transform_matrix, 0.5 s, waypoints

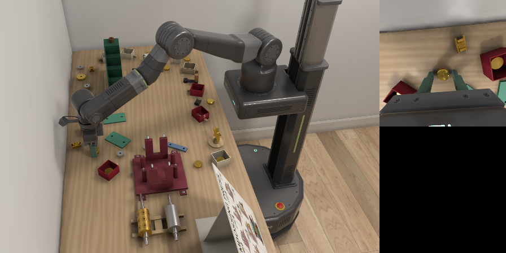R 758 210 18, 0 0 -100, -1 -100 0, 46. Base. Camera 628 1317 1097, -15 -73 -67, -98 19 2
matrix: 1.000 -0.010 -0.002 0.758 -0.010 -1.000 -0.001 0.210 -0.002 0.001 -1.000 0.018; gripper: 0.046
base: 0.000 0.000 0.000

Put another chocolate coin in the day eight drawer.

matrix: 1.000 -0.009 -0.002 0.758 -0.009 -1.000 -0.001 0.210 -0.002 0.001 -1.000 0.017; gripper: 0.028
